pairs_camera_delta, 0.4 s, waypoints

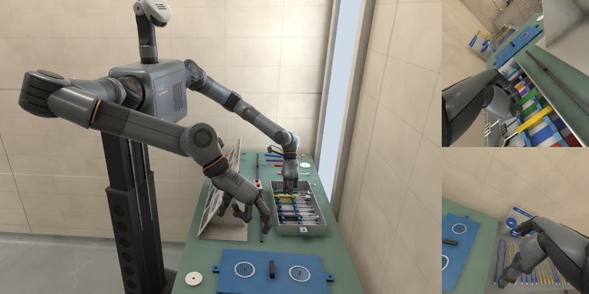R 54 173 750, 1 91 41, 90 17 -41, 96, tips 17 -13 122, 29 106 123, 6 107 125, -13 40 66. L 290 191 1370, 4 92 40, 8 -40 91, 7, tips 16 -32 124, 24 -56 125, 6 -56 125, -14 -42 56. Base. Camera 810, -1 -91 -40

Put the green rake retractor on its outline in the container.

R: position x=-1 y=+0 z=+0 rotation rx=-0.2 ry=-0.2 rz=-0.1 thumb thumb_x=+0 thumb_y=+0 thumb_z=+0 index index_x=+0 index_y=+0 index_z=+0 middle middle_x=+0 middle_y=+0 middle_z=+0 ring ring_x=+0 ring_y=+0 ring_z=+0 | L: position x=+0 y=+17 z=+7 rotation rx=-0.4 ry=-0.2 rz=+0.4 grip=-7 thumb thumb_x=+2 thumb_y=-16 thumb_z=-5 index index_x=-1 index_y=+8 index_z=-3 middle middle_x=+0 middle_y=+8 middle_z=-4 ring ring_x=+0 ring_y=+1 ring_z=+1 | base forward=+0 left=+0 turn_left=+0.0
